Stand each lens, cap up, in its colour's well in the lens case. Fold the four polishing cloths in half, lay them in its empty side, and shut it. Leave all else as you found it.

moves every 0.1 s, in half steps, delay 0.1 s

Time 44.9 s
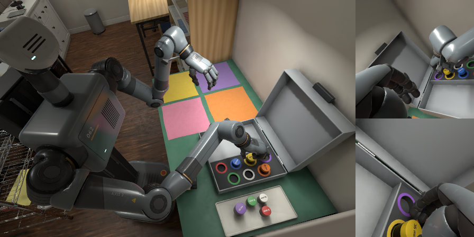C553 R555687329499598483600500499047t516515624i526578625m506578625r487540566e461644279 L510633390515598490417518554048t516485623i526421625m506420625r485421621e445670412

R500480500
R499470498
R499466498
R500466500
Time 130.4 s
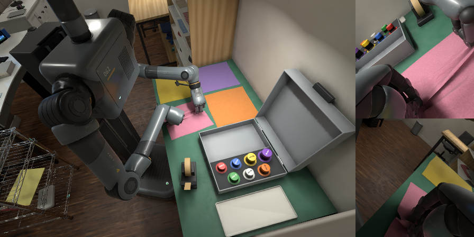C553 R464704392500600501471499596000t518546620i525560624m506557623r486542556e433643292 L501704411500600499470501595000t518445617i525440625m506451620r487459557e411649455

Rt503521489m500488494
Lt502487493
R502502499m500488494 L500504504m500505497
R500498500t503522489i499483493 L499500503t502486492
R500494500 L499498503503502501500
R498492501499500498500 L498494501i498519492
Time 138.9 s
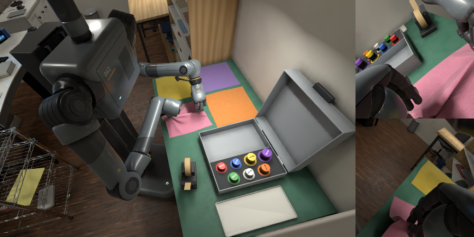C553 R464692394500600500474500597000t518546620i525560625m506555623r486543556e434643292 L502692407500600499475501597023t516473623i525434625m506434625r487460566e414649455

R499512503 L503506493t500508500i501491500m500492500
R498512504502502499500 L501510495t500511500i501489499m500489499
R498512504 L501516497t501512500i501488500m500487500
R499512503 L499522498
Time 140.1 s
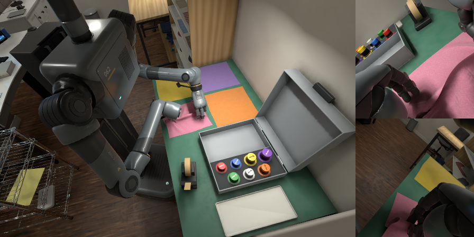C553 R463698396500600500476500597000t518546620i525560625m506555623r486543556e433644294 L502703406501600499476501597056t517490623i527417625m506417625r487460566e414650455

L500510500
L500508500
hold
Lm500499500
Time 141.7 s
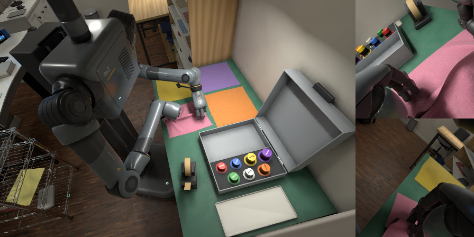C553 R463698396500600500476500597000t518546620i525560625m506555623r486543556e433644294 L502704406501600499475501597059t517490624i527413624m506415625r487460566e415650454

Lt499508499i500498500m500492500
Lt499508499i500499500
Lt499511499i500497500m500492500
Li500499500m500494500
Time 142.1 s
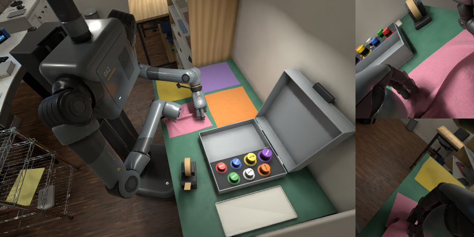C553 R463698396500600500476500597000t518546620i525560625m506555623r486543556e433644294 L502704406501600499475501597066t517493623i527411625m506410624r487460566e415650454

L499506503498500501500t500512499i500497500m500491500
L498506501m500492500
Lt501510499i500495500m500491500
Lm500494500
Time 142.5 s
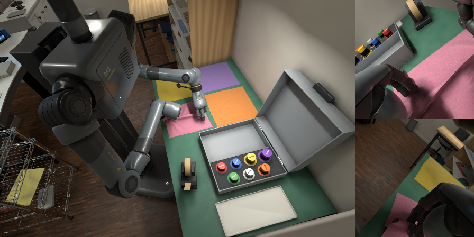C553 R463698396500600500476500597000t518546620i525560625m506555623r486543556e433644294 L502704406501600498475502597080t516502623i528408625m506403624r487460566e414650454

Lt501508499i500496500m500493500
Lt500505500i500497500m500492500
Lt500504500i500496500m500492500
Li500497500m500491500
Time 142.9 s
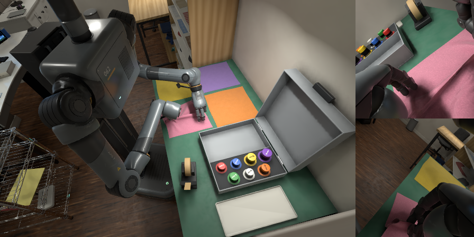C553 R463698396500600500476500597000t518546620i525560625m506555623r486543556e433644294 L502704406501600498475502597092t517511622i528403625m506401624r487460566e414650454

Lt500502499i500497500m500491500
Li500497500m500491499
L500506500498502501500m500492499
Li500498500
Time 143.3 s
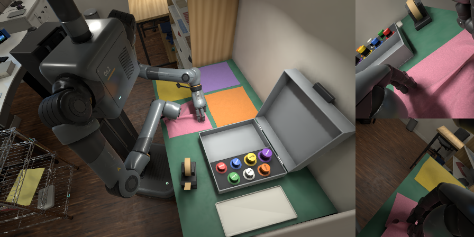C553 R463698396500600500476500597000t518546620i525560625m506555623r486543556e433644294 L502704406501600497476503597096t517512622i529398625m506394624r487460566e414650455

L500504500501500502500t501499500m500501500
Lt501497500m500506501
Lt501496501m500507501
Lt500495501m500507501
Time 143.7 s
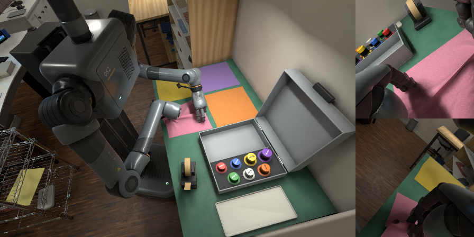C553 R463698396500600500476500597000t518546620i525560625m506555623r486543556e433644294 L502704406501600498476502597096t517513621i529397625m506391624r487460566e415650455

Lt500493502m500507501
Lt500493502m500507501
Lm500507501
Lt500494501
Lt500495501m500506501
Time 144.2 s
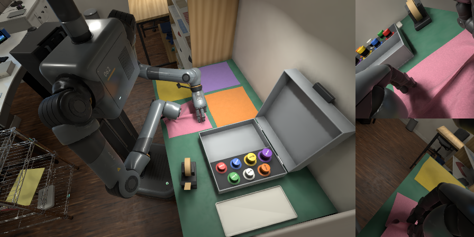C553 R463698396500600500476500597000t518546620i525560625m506555623r486543556e433644294 L502704406501600497476503597096t517509622i529397625m506396624r487460566e415650455

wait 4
Lm500505501
hold
Lt499496501
hold
hold
L499498503t499495501i500501500m500506501
L498492501501498502500e495500491
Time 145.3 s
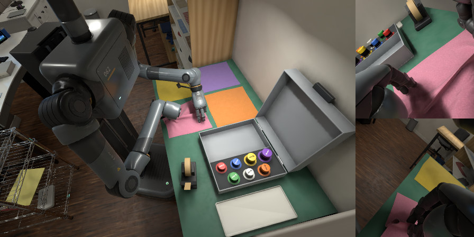C553 R463698396500600500476500597000t518546620i525560625m506555623r486543556e433644294 L502704406501600497476503597094t517508623i529397625m506398625r487460566e415650455

L500488500t500498501m500502500e495502491
L499486498500498500500t500499501i500502500m500501499
R500500500 L499488498502496499500t500501500i500504500m500500499
L497492499502496499500t500497500i500503500m500501499
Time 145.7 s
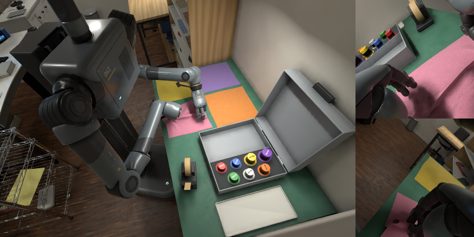C553 R463698396500600500476500597000t518546620i525560625m506555623r486543556e433645294 L502701406501600498474502597086t516504624i528400625m506403625r487460566e414650453

L498494501500496500500i500505500m500503500
L498496501500494500500t500496500i500505500m500505500
L497496499t500496500m500505500
L497494499500496500500t500496500i500504500m500505500
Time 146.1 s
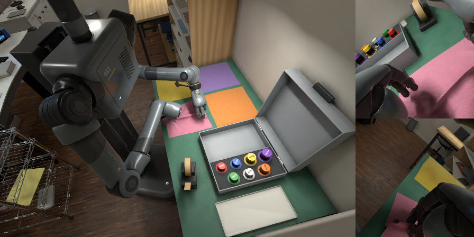C553 R463698396500600500476500597000t518546620i525560625m506555623r486543556e433645294 L502700406501600498471502596079t516501624i528405625m506405625r487460566e412650453

Lt501500500i500501500m500501500
Lt500493500i500504500m500504500r500500499
Lt500499500i500502500m500502500r500500501
Lt500497500r500500501
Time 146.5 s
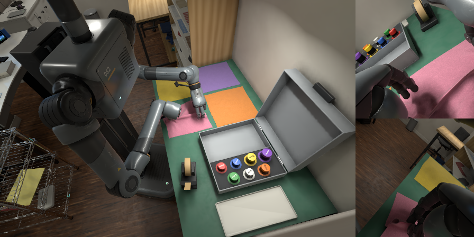C553 R463698396500600500476500597000t518546620i525560625m506555623r486543556e433645294 L501700406501600498469502595070t517496624i528409625m506410624r487460566e411649452

L500502500t501487500i499507500m500508499r500500498
Lt500499500i500501500m500501500r500500499
Lt500490500i500506500m500506500r500500498
Lt499504500i500501500m500498501r500500501
Li500501500
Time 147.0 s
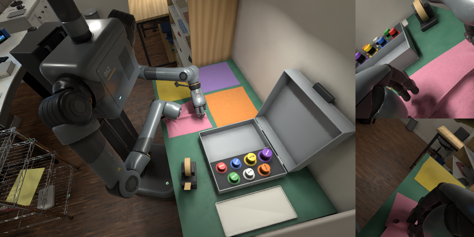C553 R463698396500600500476500597000t518546620i525560625m506555623r486543556e433645294 L501700406501600498469502595057t517488624i527414625m506416624r487460565e411649452

L500502500t500503499i500501500m500500501
Lm500501500r500500501
hold
hold
Lt500498501i500502500m500502500
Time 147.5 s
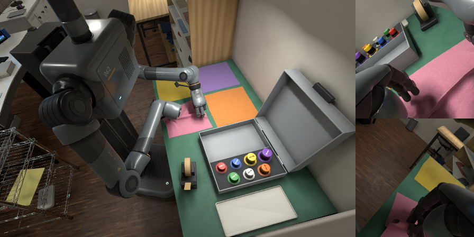C553 R463698396500600500476500597000t518546620i525560625m506555623r486543556e433645294 L501700406501600498469502595058t517491623i527416625m506416625r487460567e411649452

L499502498t500495500m500502499
Lt500497500m500502500
L500502500t500496500i500502500m500502500
Lt501488499i499507499m500507499r500500498
Lt500498500i500501500m500501500r500500499
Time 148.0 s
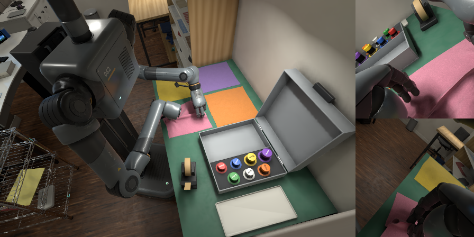C553 R463698396500600500476500597000t518546620i525560625m506555623r486543556e433645294 L501701406501600498469502595053t517487623i527418625m506418625r487460567e411649452

L500502500t500502500i500501500m500501500r500500501
L500508500i500498500r500500501
L500514500
L500514500
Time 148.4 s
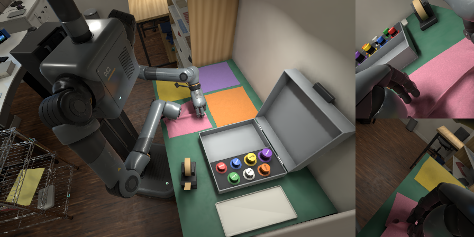C553 R463698396500600500476500597000t518546620i525560625m506555623r486543556e433645294 L501701406501600498469502595048t517485623i527420625m506420625r487460567e411649452

L500510500
L500508500
L500508500
hold
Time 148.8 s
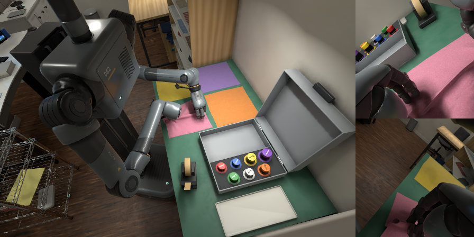C553 R463698396500600500476500597000t518546620i525560625m506555623r486543556e433645294 L501704406501600498469502595050t517487624i527420624m506420625r487460567e412649452

L498508501
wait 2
Lm500499500
Lt500497500i500501500m500501500
Lt500492499i500503500m500503499r500500498
Lt501483498i499507500m500508499r500500497
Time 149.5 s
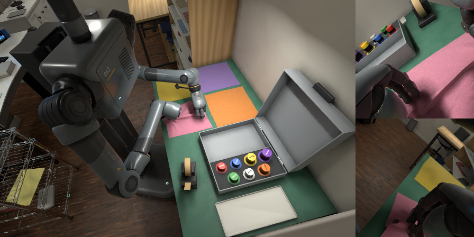C553 R463698396500600500476500597000t518546620i525560625m506555623r486543556e433645294 L501704406501600499469501595050t517486623i527420624m506420624r487460567e412650452

Lt502473495i499512499m500512497
Lt503466491i499516497m500514496r500500497
Lt503473492i499516497m500512497r500500497
Lt501489497
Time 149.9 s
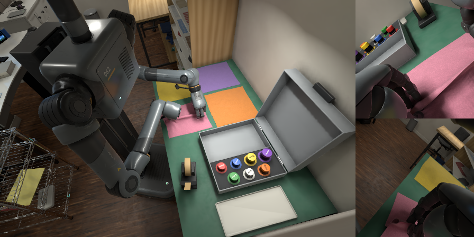C553 R463698396500600500476500597000t518546620i525560625m506555623r486543556e433645294 L501704406501600498469502595010t519459618i526430623m506434621r487460563e412650452

Lt499504503i500506500m500502501r500500497
Lt499508505i500502501m500499502r500500499
L499504503500500500500t498513505i500498501m500496503r500500502
L499504503t498515505i500496502m500495503r500500505
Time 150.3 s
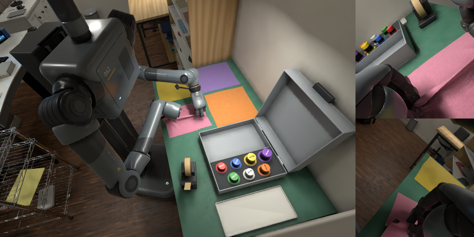C553 R463698396500600500476500597000t518546620i525560625m506555623r486543556e433645294 L501704406501600498469503595003t519457619i525436623m506438621r487460560e412649452

Lt498515503i500495501m500495502r500500506
Lt499509502i500497501m500498501
L499506503500500500500t499508502i500497501
Lt500504502
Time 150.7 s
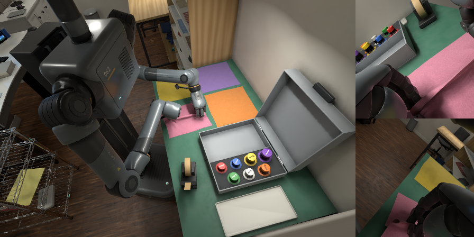C553 R463698396500600500476500597000t518546620i525560625m506555623r486543556e433645294 L501704406501600497469503595018t517468622i525435624m506434624r487460567e411649452

Lt500495500i500502500m500503500r500500499
L499506503498500501500t501485495i499508498m500508497r500500497
Lt503474490i499514496m500513495
Lt503472487i499514495m500513494r500500497
Lt502482492i499512496r500500497
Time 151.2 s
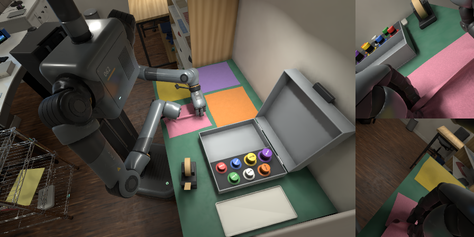C553 R463698396500600500476500597000t518546620i525560625m506555623r486543556e433645294 L501704406501600496469504595000t518456619i525439623m506441622r487460564e411649453

L499504503499500498500t502483492i499512496m500508497r500500497
Li499513496m500508497r500500497
Lt502482491m500509497r500500497
L500504500500500500500i499514495
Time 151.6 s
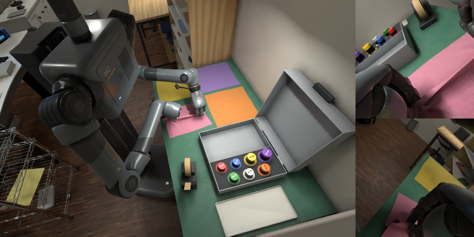C553 R463698396500600500476500597000t518546620i525560625m506555623r486543556e433645294 L501704406502600495469505595000t518454619i525439624m506443621r487460561e411649453

Lt502483493r500499498
Lt502485494i499512496m500507497r500499498
Lt501487495m500506498
Lt502482491i499515495m500509496r500499499
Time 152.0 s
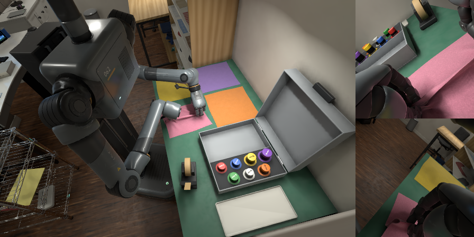C553 R463698396500600500476500597000t518546620i525560625m506555623r486543556e433645294 L501704406502600495469506595000t518454620i525439624m506444622r487459557e411649453

L500504500t503480490i499516494m500511495
L500500500i499517494r500499499
L500492500t503479489r500499499
L500484500503502501500m500510495
L500482500t503478489i499518493m500511495
L499482498501502502500
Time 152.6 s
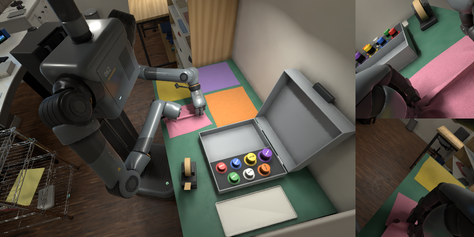C553 R463698396500600500476500597000t518546620i525560625m506555623r486543556e433645294 L501702406502600496470505595000t518454620i525440625m506445622r486457556e411649453

L499482498
R500492500 L500478500503502501500m500511494
R500476500 L502470499t503477488
R500466500 L502462499500502500500e505502497
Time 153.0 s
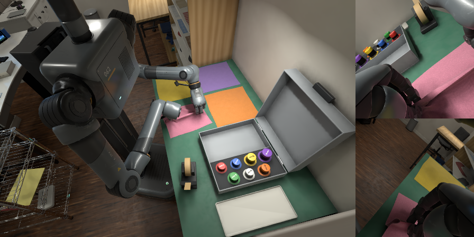C553 R463698396500600500476500597000t518546620i525560625m506555623r486543556e433644294 L501698406501600497471503596000t518454620i525439625m506446623r486457556e412649454

R500462500 L502462499500502500500
R500462500 L501464497501502502500i498519493
R498462501 L499462498503504501500
R498464501498502501500 L500462500
